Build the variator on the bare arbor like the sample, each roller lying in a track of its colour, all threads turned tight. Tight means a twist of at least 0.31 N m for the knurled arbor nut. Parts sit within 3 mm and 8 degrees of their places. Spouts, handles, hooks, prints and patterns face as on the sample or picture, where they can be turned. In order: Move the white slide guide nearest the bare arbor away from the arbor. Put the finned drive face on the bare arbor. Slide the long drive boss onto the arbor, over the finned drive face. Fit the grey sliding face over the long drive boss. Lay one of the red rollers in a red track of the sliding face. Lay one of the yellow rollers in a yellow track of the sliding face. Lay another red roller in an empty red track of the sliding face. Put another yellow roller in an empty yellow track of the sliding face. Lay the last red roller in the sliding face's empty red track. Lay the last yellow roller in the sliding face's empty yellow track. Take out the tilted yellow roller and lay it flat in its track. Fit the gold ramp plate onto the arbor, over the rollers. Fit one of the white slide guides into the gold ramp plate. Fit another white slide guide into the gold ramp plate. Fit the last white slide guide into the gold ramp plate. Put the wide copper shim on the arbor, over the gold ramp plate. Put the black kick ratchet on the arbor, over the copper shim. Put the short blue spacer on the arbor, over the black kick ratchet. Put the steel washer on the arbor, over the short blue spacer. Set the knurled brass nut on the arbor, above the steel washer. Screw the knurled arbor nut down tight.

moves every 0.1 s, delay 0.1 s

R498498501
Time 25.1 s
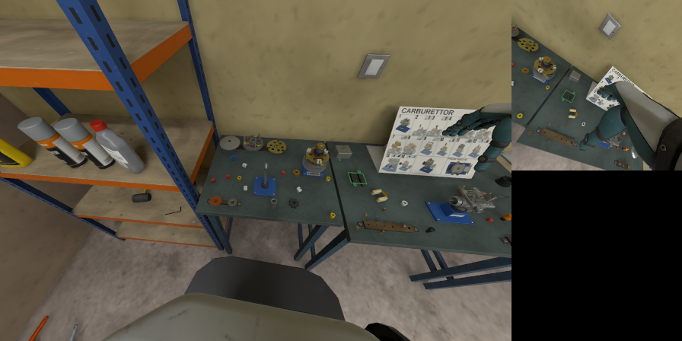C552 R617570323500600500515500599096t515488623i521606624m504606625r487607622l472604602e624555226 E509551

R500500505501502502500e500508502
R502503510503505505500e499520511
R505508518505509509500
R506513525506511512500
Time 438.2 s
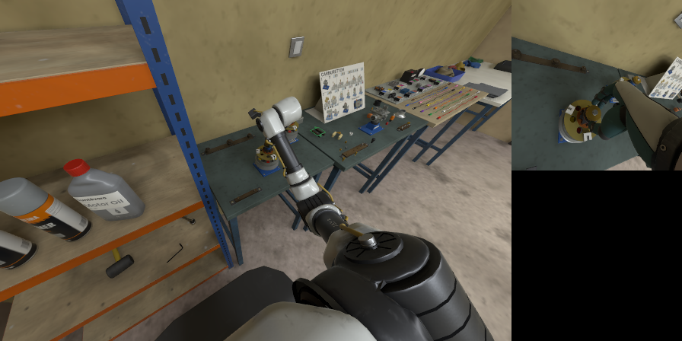C548 R512614398491600500496500600035t513522624i523572625m506573625r490541563l478539556e542614314 E469546

R501499500500470499500t500501500r500500502
R501498499500460500500r500500502l501500502
R500498498500455500500
R499497499500452501500r500499501
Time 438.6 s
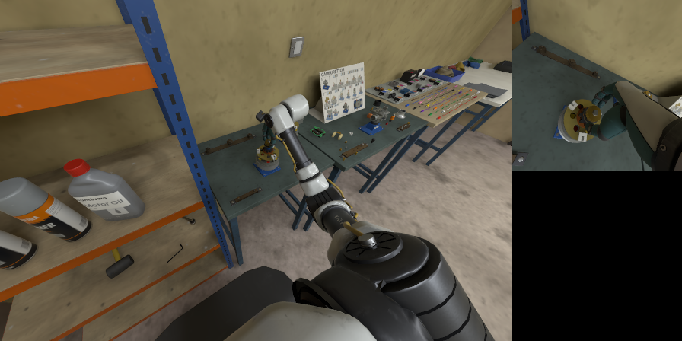C548 R512615398494600497463501593039t516520624i524574625m506574625r490541565l479539558e551610316 E469546

R498497499500451501500l500500501
R498497499500451501500
R498497499501454501500
R498497499501462502500
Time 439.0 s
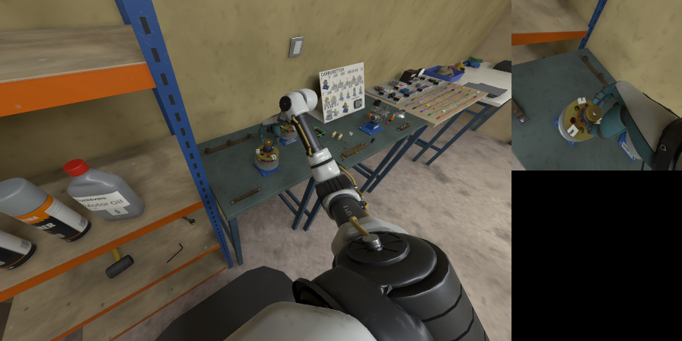C548 R512615398498600493415502553039t515520624i524574625m506574625r490540566l479539560e554601322 E469546

R499497499500472501500
R500498498500484500500
R500498498500493500500
R500498498
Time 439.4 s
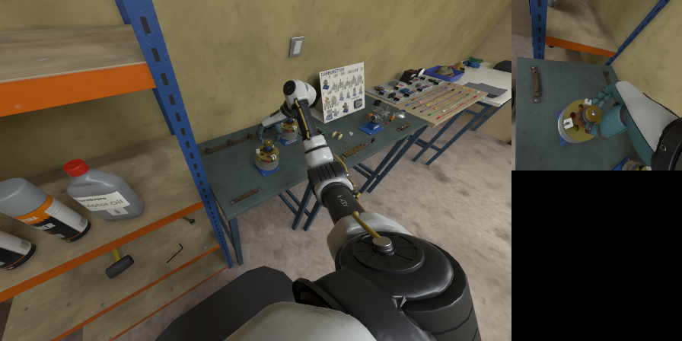C548 R512614398499600493401500516038t515520624i524574625m506574625r490540566l479539560e547594327 E469546

hold
hold
R499498498501500500500t500505500i500495500m500495500
hold
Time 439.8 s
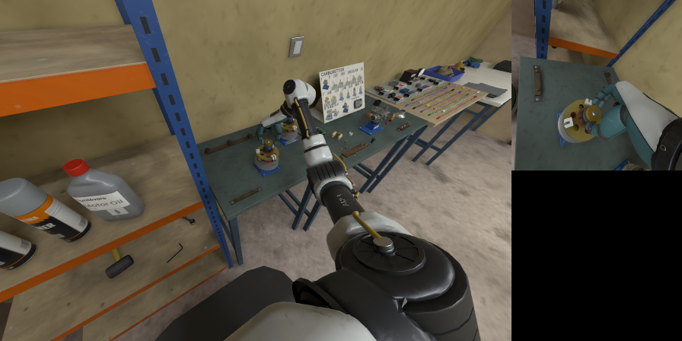C548 R512614398499600493401500515038t515520624i524573625m506574625r490540566l479539560e547594328 E469546

R500498498501500499500i500495500m500495500
R500498498t500504500i500495500m500495500
Rt499500500i501500500m500499500
R500498498500501500500t500510498i499496499m500495498r500500499l500500499
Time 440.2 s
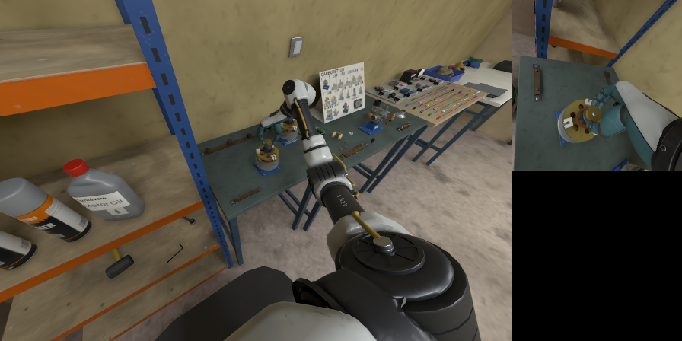C548 R512614398500600494401501515029t515524625i524568626m506569626r490540566l479539560e547594327 E469546

R500498498500505500500t502521494i499491497m499491496r500500497l501500497
R500498498500511500500t503528490i498487496m499487495
R500498499500521500500r500500497
R500498499500531500500t503527491i498487497m500486495r500500497l501500497
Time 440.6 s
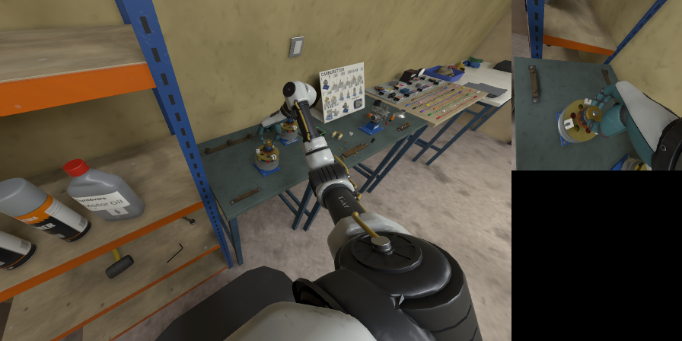C548 R512614398499600493403501524025t514527624i524567625m506568625r490540563l479539557e549596326 E469546

R500498499500539500500i498486496
R500498499500543500500t507526491r500500497
R501498500500543500500t511526491i497488496m499485494r500501497l500500498
R501498500500540500500t515526491m499484494l500500498
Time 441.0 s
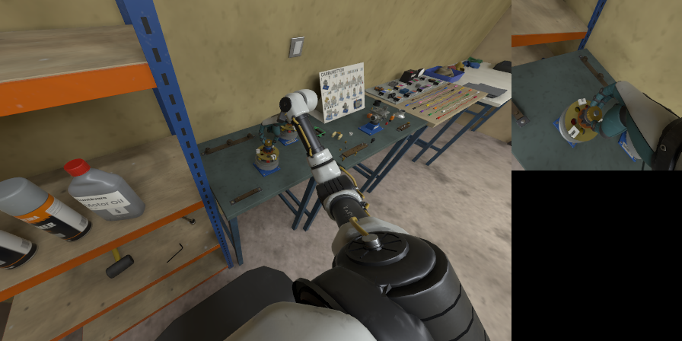C548 R512614398496600494425501566024t506528623i525565625m507569625r490540560l479539554e556602320 E469546

R501498499500531500500
R499498497500521500500t517526491i496486495m499488495r500501498l500501498
R498498496500511500500
Rt517524491i497483495m499490496
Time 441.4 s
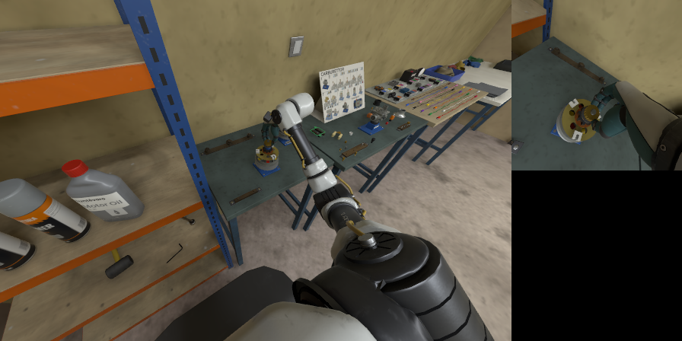C548 R512614398493600497454500589020t508530623i524568625m506564624r490541558l479540552e554607316 E469546

Rt518524492r500501499l500501499
hold
Rt519523491i497481494m500492497r499501499
Rt510512497i498490498m500496499
R495498496499500501500t499500500i500499500m500500499r500499500
Rt500498500i500502500m500502500
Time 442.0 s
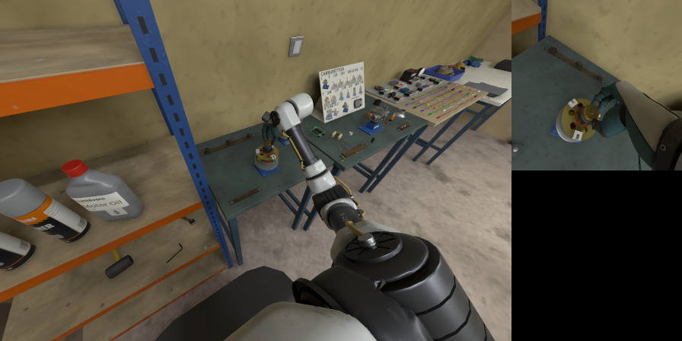C548 R512614398494600497456500590020t508531623i524569626m505563624r490542556l478541551e553608315 E469546

Rt501496500i500504500m500504500
R497498497499497500500t505491501i500507500m500507501r500500502l500499502
R498499498500492500500t508491501i500505500m501508501r500499504l500499503
R499499499500484499500t507493501i499500500m502507501r500499507l501497504
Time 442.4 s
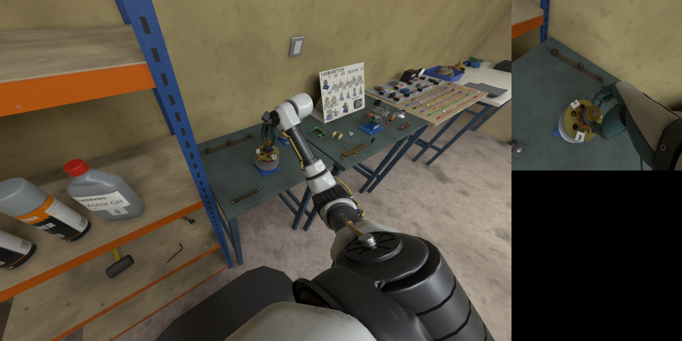C548 R512614398493600496454500589034t509524623i524575626m505570625r490541557l478541552e553608316 E469546

R500499499501474499500t504498501m501502501l501499505
R500498500500465500500r500500504
R500498500500458500500i500499500m500498500r500500502l500500502
R499497499500457501500r500500502l500500502
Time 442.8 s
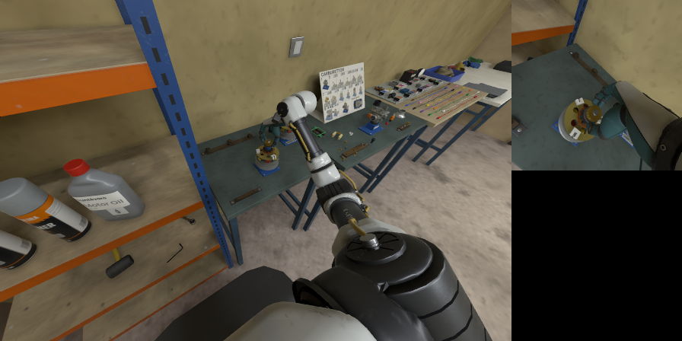C548 R512615398496600494426501567039t514520624i523573626m506574626r490540564l479539557e556604319 E469546

R498497498501459501500
R498497498501465501500t501500500
R499497498501475500500l500500501
R500498498500486500500
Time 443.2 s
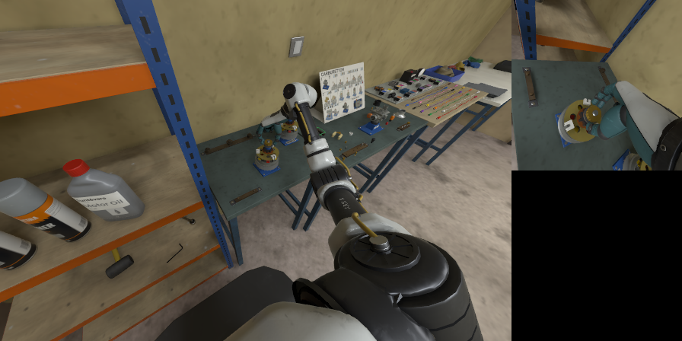C548 R512614398498600493403500523038t515520625i523573626m506573625r490540566l479539559e550596325 E469546

R500498498500494500500
hold
hold
hold
Rt500505500i500494500m500495500
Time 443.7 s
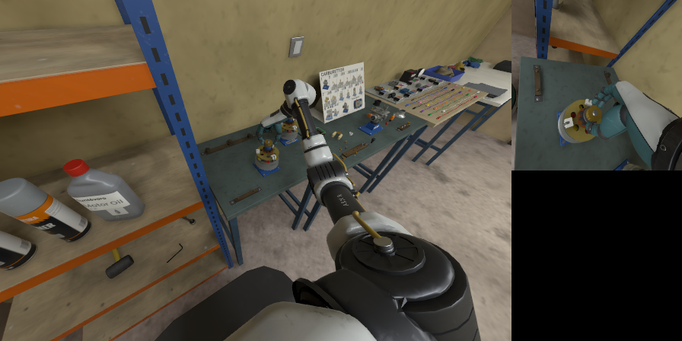C548 R512614398499600493401500514038t515520625i523573626m506573625r490540566l478539559e547594328 E469546

R499498499501500499500
Rt500505500i500494500m500495500
Rt500505500i500496500m500494500
Rt500501500i500498500m500499500
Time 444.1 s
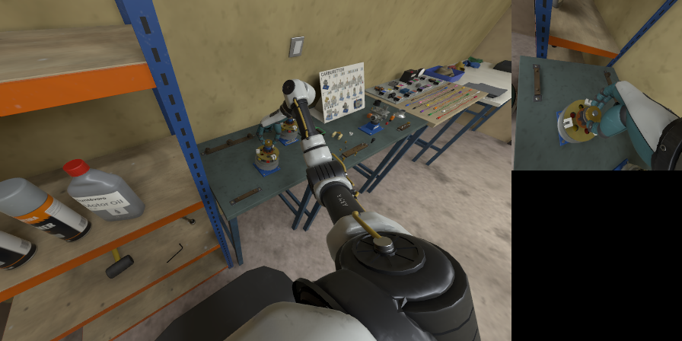C548 R512614398500600494401501514029t515524625i524568626m507568626r490540566l478539559e547594328 E469546

R500498498500501500500t501512497i499493498m500495498r500500499l501500499
R500499498500505500500t502522493i499488496m499490495r500500497l501501497
R500498498500511500500t502529490i498485495m499486494
R501498499500522500500r500500497l501500497
R501498499500531500500t503528490i498485495m500486495r500500497l500500498
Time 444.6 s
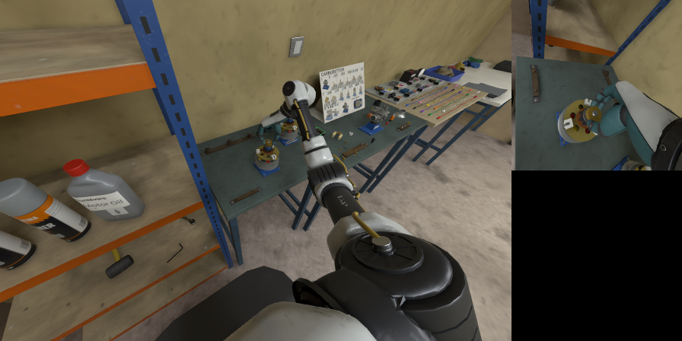C548 R512614398499600493402501520026t515526624i524566625m506567625r490540563l479540557e549595326 E469546

R501498499500539500500t505528490l500500498
R501498499500542500500r500500497l500500498
R501498499500543500500t511527491m499485494l500501498
R501498500500539500500t514527491m498484493r500501497l500501498
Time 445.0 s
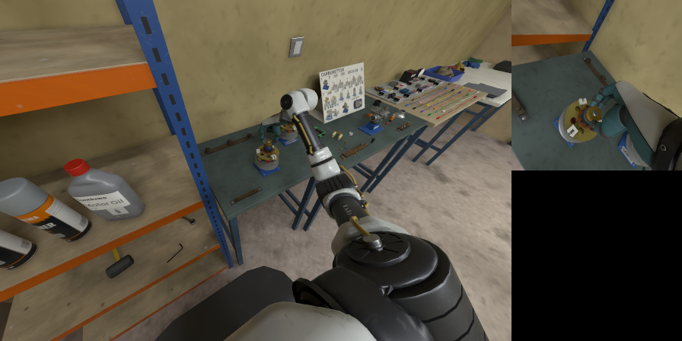C548 R512614398496600494421501561023t507528623i526565625m507568626r490540560l479540554e556602320 E469546

R501498500500531500500t518526491i495486495m498483493l500501498
R499498498500521500500
R499498497500511499500t520526491i495484495m500488496r499501499l500501499
R498498496500505500500
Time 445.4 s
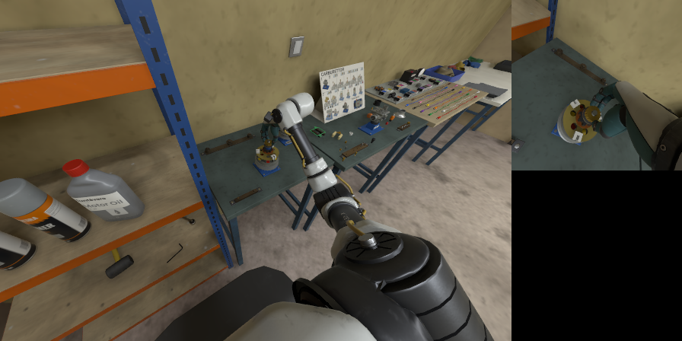C548 R512614398494600496452500588021t506529623i525566625m506564624r491541557l479541552e554607316 E469546

Rt519525491i497481494m500492497r499501499l500501499
hold
hold
R495498496499500501500t510513497i497489497m500496498
Rt499500500i499500500m500501500
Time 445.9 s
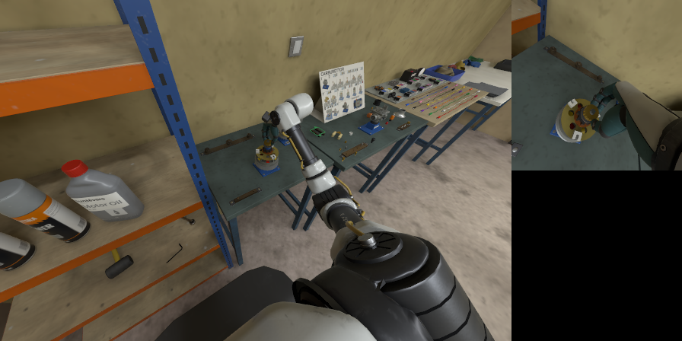C548 R512614398494600497456500590020t509530623i525567626m506562624r490542556l478542551e553608315 E469546

R495498496498500502500t500498500i500502500m500502500
R496498496499499501500t501496500i500504500m500504500
R497498497500495500500t505492500i500507499m501508500r500500502l500499502
R497499498501489499500t508492501i499506499m501508500r500499504l501498503
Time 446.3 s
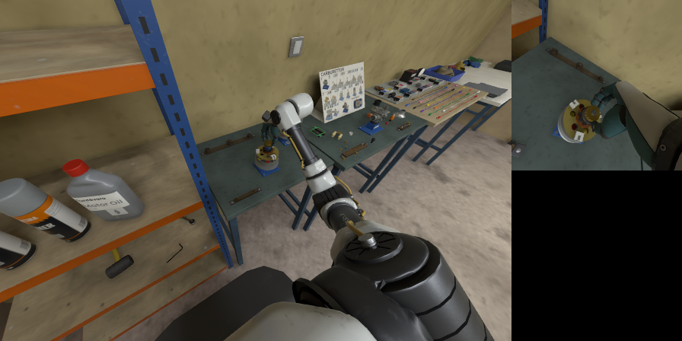C548 R512614398492600496455500589028t507526623i525571626m506568625r490542556l478542551e553608316 E469546

R499499499500478499500t507494501i499502500m501507501l501498506
R500498499500469499500t504498501m500502501r500499506l500499503
R501498500500461500500i500498500
R500498499501457500500r500500504l500500502
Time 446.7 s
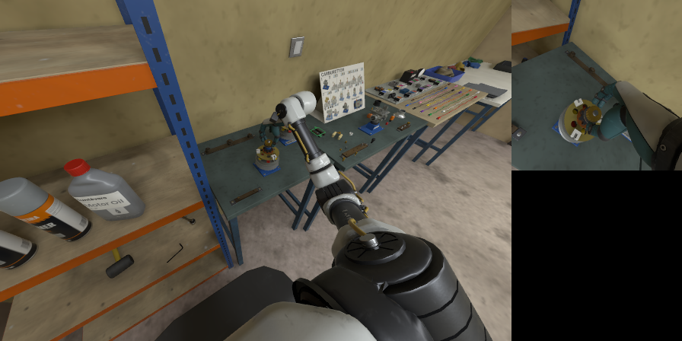C548 R512614398495600494430501572040t514520624i524574626m507575625r490540562l478540556e555605318 E469546

R499498499500458501500
R498497498500462501500r500500502
R498497498500471501500l501500502
R499497498501480500500
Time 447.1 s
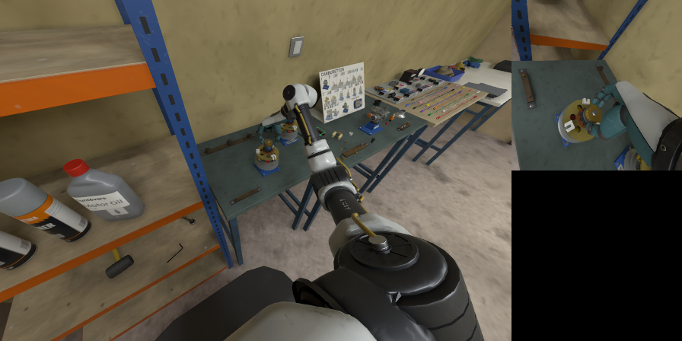C548 R512614398498600492404500527038t515520624i524573625m506574625r490540565l478540558e551597325 E469546

R500498498501490500500
hold
hold
hold
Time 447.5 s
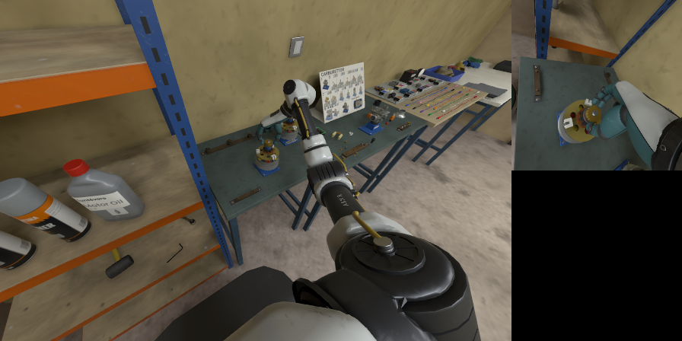C548 R512614398499600493401500515038t515520624i524573625m506574625r490540566l479540559e547594328 E469546

hold
Rt500505500i500495500m500495500
R499498499501500499500
Rm500495500
Rt500504500i500495500m500495500
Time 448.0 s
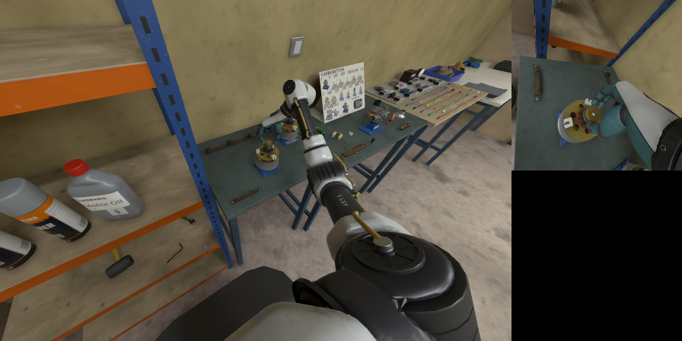C548 R512614398499600493401500515031t515524624i524569625m506570625r490540566l479540559e547594328 E469546

Rt500499500m500495500
R500498498500501500500t500501500i499500500m500499500
R500498498500505500500t501513497i499495498m500494497r500500499l500500499
R501498498500511500500t503526492i498490497m499489495r500500497l500500497
R501498498500521500500t504533488i498485495m499485493
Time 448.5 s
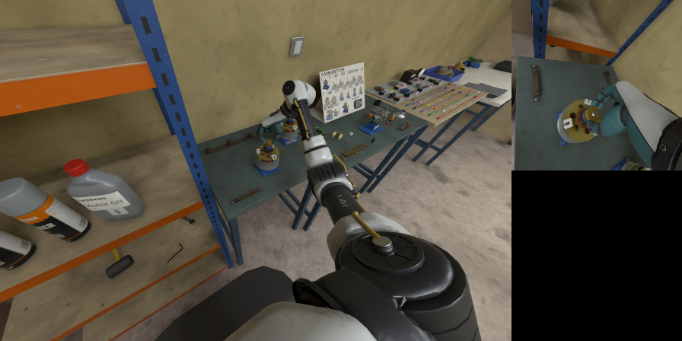C548 R512614398499600493402501518027t514525624i524567625m506568625r490540566l479540559e548595327 E469546

R500498498500531500500t504531489r500500497
R500498498500539500500t505530489i498484495m500484494r500500497l501501498
R500498499500542500500t508530489l501501498
R501498500500542500500t511530489m499483493r500500497l501501498
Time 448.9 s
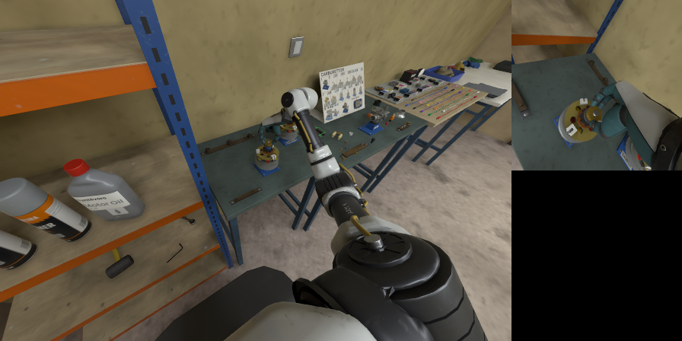C548 R512614398497600494417501556024t507528623i525565625m506568625r490540562l479540555e554600322 E469546

R501498500500539500500t515529490m499482493r500501497l500500498
R501498499500531500500t518529489m499482492l500500498
R499498497500521500500t518529489i496485495m500486494r500501497l500500498
R499498497500511500500
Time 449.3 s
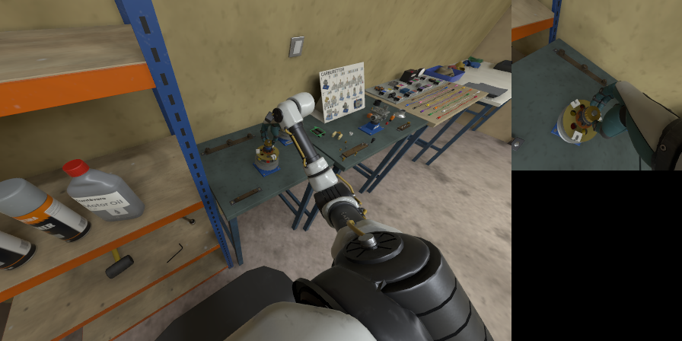C548 R512614398494600497450500586021t505530622i526566625m507565624r490541559l479541553e555607316 E469546

Rt519528490i496482494r500501498l500501499
hold
Rt520527489r500501499l500501499
hold
R496498496499503500500t521528488r500502499
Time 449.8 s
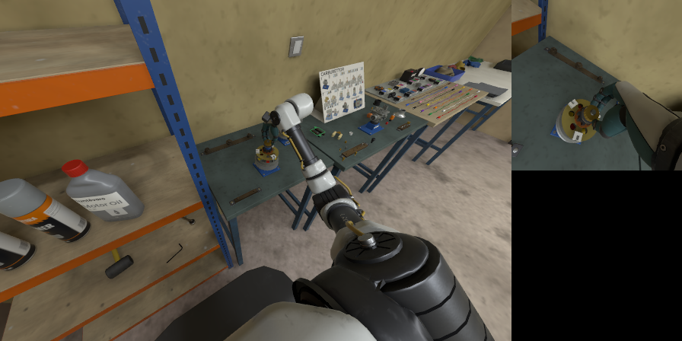C548 R512614398493600497455499589020t507531622i525567625m507564624r490542556l478542551e553608315 E469546

R496498496499507500500
R495498495499515500500t521527488i495480492m499489495
R495498495499523500500
R494498495499526500500
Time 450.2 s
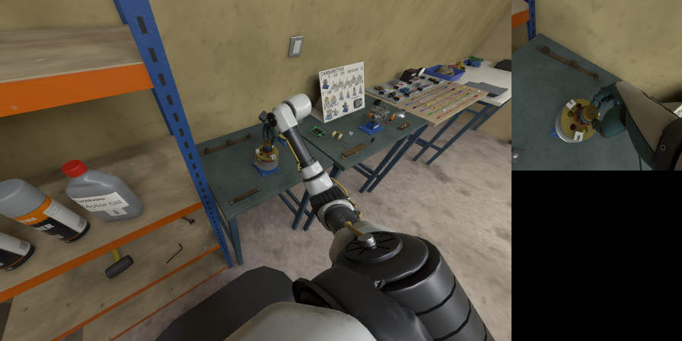C548 R513614398493600498467500594018t508532622i524568625m506561623r490543556l478542551e551609315 E469546

R492497495499522500500t509524491i499484495
R491497495500513500500
hold
R491497496499501501500
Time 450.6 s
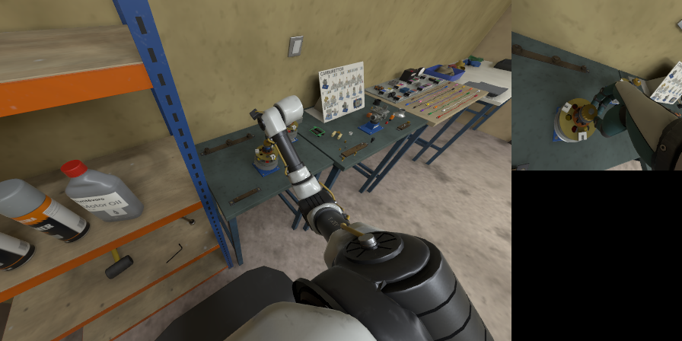C548 R513614398494600500492500600009t506537620i525567625m505557621r490543556l478542551e542613314 E469546

hold
R491497496499499501500
Rt512517493m500496498
R491498496500499502500t511510497i498489497m501500500r499499502l500499501
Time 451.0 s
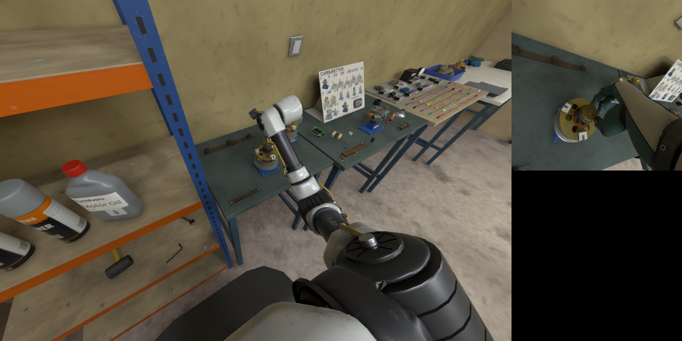C548 R513614398494600500493500600009t505538620i525567625m505557621r490543556l478542551e541613314 E469546

Rt510494502i498499499m501509502r500498505l501499503
R491498497499498503500t508484504i499505500m501515504r500496507l501498507
Rt509482504i499506500m501515503r500498507l500498505
R495498498499494500500t512486502i500505500m500512502r500499505l500499502
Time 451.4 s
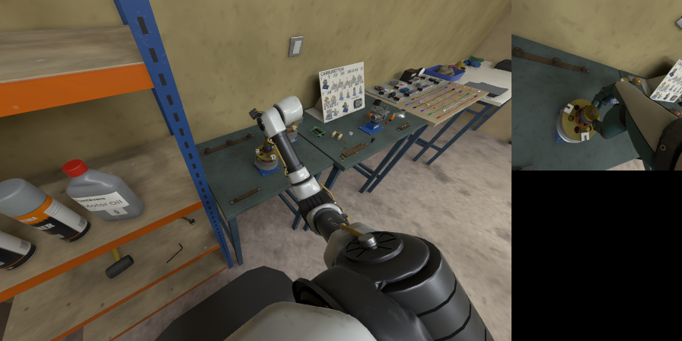C548 R512614398491600499492500600028t508526623i524570625m506568624r490540562l479540556e542613314 E469546

R499499499500488498500t507493501m500504501r500501503l500500502
R502499500500477498500t502499500i500501500m500500501r500500502
R502499500500467499500t499502500i500499500m500498500l501499502
R501498499500458500500t498503500l500500501
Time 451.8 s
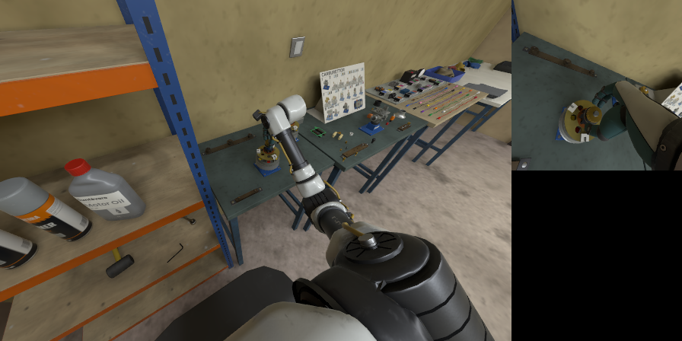C548 R512614398494600497473501596041t517518624i524574625m506575626r490540566l478539558e547612315 E469546

R499498499500454501500l500500501
R498497499500452501500l500500501
R498497499500452501500
R498497499501454501500
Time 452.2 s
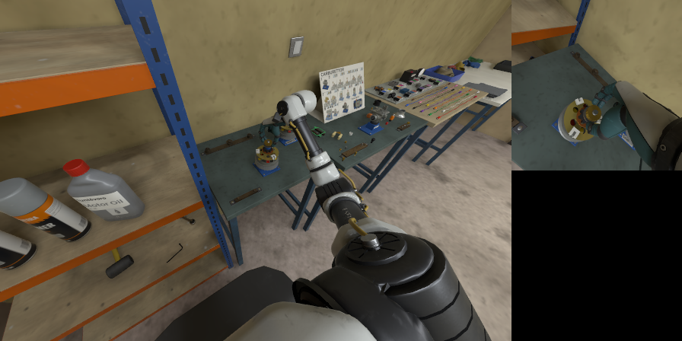C548 R512615398497600494424501565038t515520624i523573625m506574626r490540566l478539559e555604319 E469546

R498497499500458501500
R498498498500468501500
R499497498500479501500
R500498498501490500500
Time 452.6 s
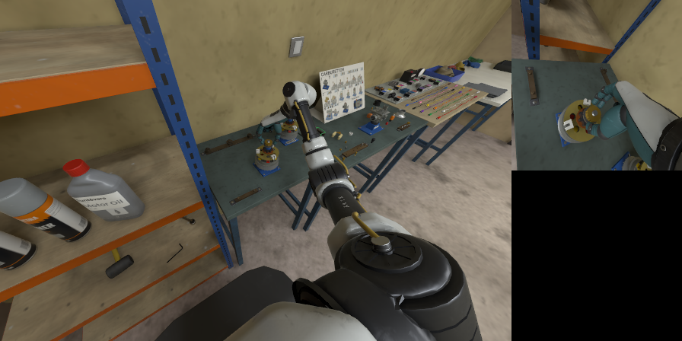C548 R512614398499600492402500520038t515520624i523573625m506574626r490540566l478539560e549595326 E469546

R500497498501496500500
R500498498
hold
hold
Rt500505500i500496500m500495500
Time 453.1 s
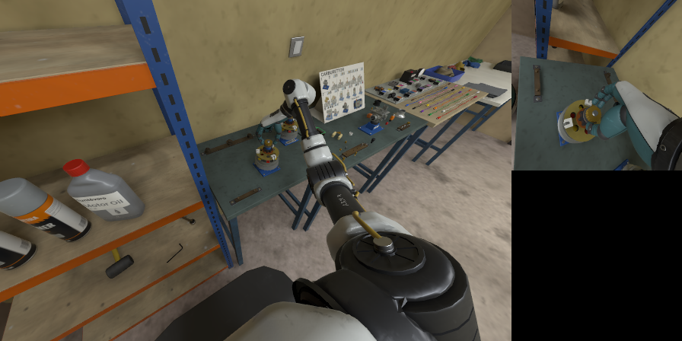C548 R512614398499600493401500514038t515520624i523573625m506574626r490540566l478539560e547594328 E469546

hold
Rt500505500i500496500m500494500
R500498498t499500500i500496500m500494500
Rt500499500m500499500
R500499498501501499500i500496500
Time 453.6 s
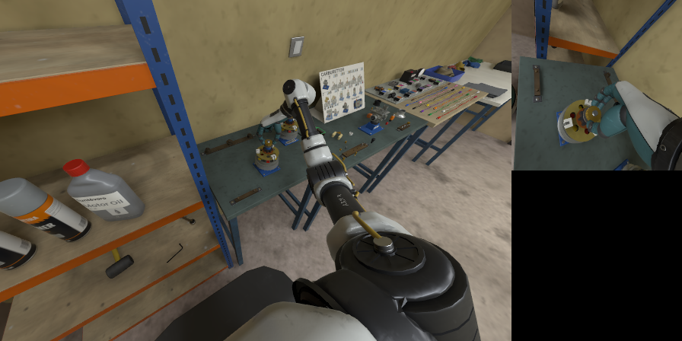C548 R512614398499600493401500515030t515523625i524568625m506568626r490540566l478539560e547594328 E469546

R501499498501505499500t501509498i500498499m500495498
R501498499500511500500t502523494i499492498m499488496r500500498l501501498
R501498499500521500500t502528491i498489496m499486494r500500497
R501498499500531500500t503527491i498487496m499484494l501500497
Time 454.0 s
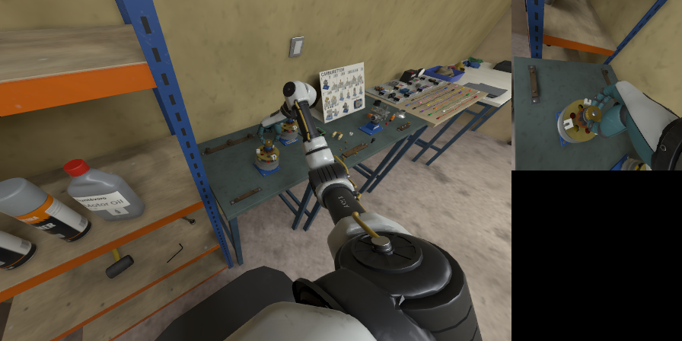C548 R512614398499600493403500523026t515526624i524567625m506567626r490540565l479539559e549595326 E469546

R501498498500539500500t504528490i498486495r500500497l500500498
R501498499500543500500t507531488i497485495m500482492r500500497l500500498
R501498500500543500500t510533487i497483495m500480491r500500497l500500498
R501498500500540500500t514532487r500500497l501501498
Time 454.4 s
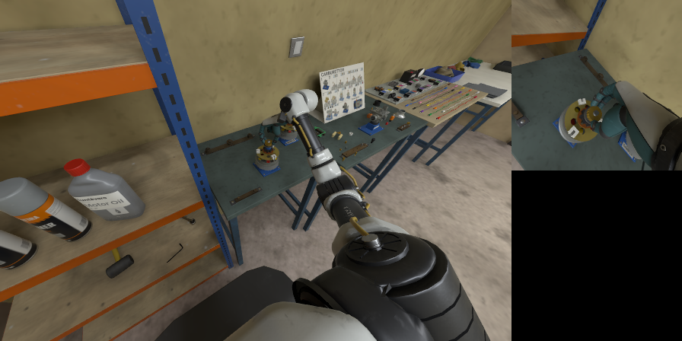C548 R512614398496600495425500566024t507528623i524566624m507568626r490540562l479540556e556602320 E469546

R500498498500530500500t515532487i497483494l501501498
R499498497500521500500t516532487i496482493m498483492r500501497l500501498
Rt518531487l500500498
hold
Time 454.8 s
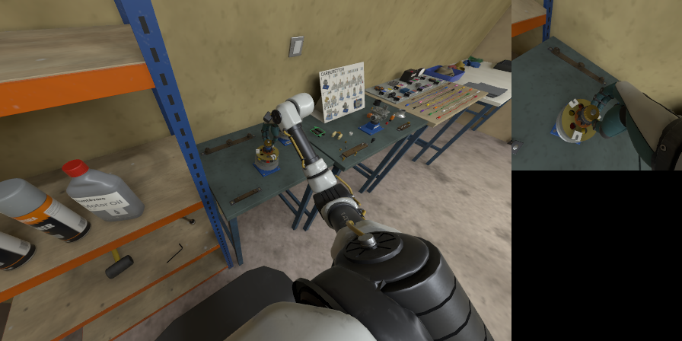C548 R513615398494600497454500589019t507531622i525567625m506563624r490540558l479541553e554607316 E469546

R496497496500501500500t518529488i496480493m499487494r500501498l500501498
R496497496
Rt519529488i495479493r499501499
hold
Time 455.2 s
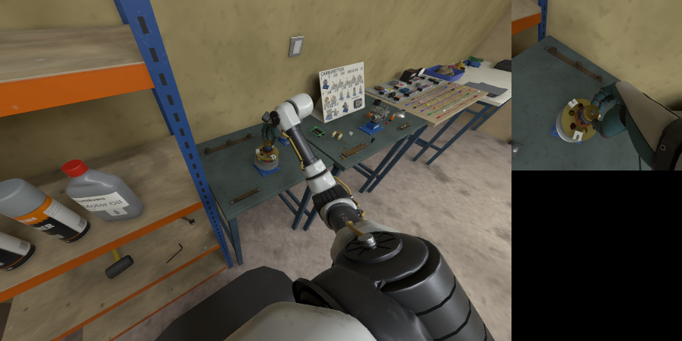C548 R512615398494600497455500589018t507531622i525567625m505562624r490541556l478542551e553608315 E469546

Rt511515496i498489497m500494498r500501500
R496497496499500501500t499500500i501499500m501500500r501500500
Rt500498500i502502500m500502500
R496498497499500501500t500496500i501504500m500504500
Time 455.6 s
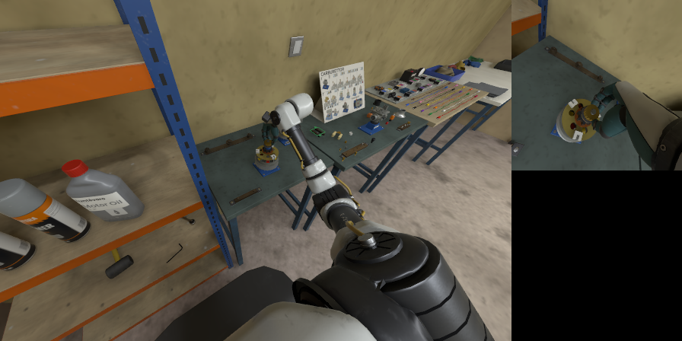C548 R512614398493600496455500590021t506530622i524569625m505563624r491542556l478542551e553608315 E469546

R497498497500497501500t504491501i501507500m500508500r500499502l500499501
R497498498500493500500t508490502i500506500m501509501r499499506l500498505
R499498499500484499500t509492502i499501500m502508501r499499505l500499504
R499498500501474499500t505497501m501504501l501498504
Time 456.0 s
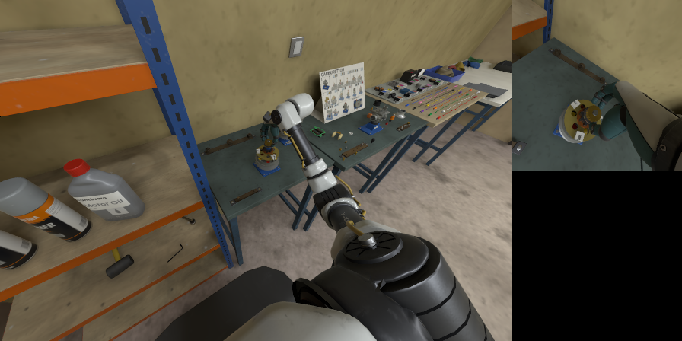C548 R512614398493600496451500587038t511521624i525576625m505572625r490540560l478540554e554608316 E469546

R500498500501465500500t502500500m501500500r500500502l501499504
R500498499500458500500r500500502l501499504
R499497499500457500500r500500502
R498498498500458501500r500500502
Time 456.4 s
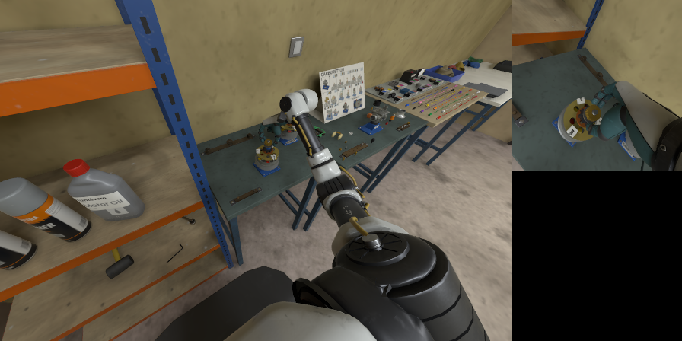C548 R512614398497600493417501556039t514519624i524574625m507574625r490540563l479539558e555602320 E469546

R498498498501465501500r500500502l500500501
R499497498501475500500r500500502
R500497498501486500500
R500498498500494500500
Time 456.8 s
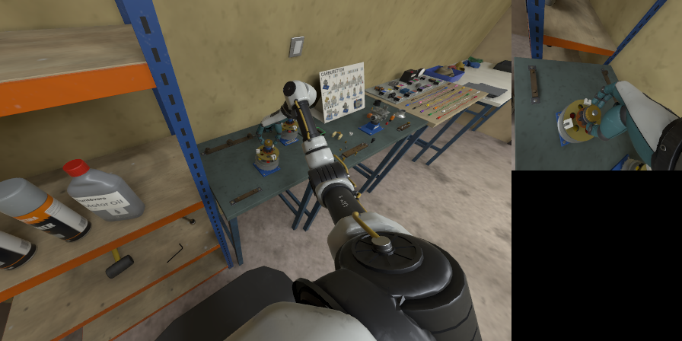C548 R512614398499600493402500518039t514520624i524574625m507574625r490540566l479539560e549595327 E469546

hold
hold
Rt501504500i499495500m500495500
R499497498501500500500
Rt500504500i500495500m500495500
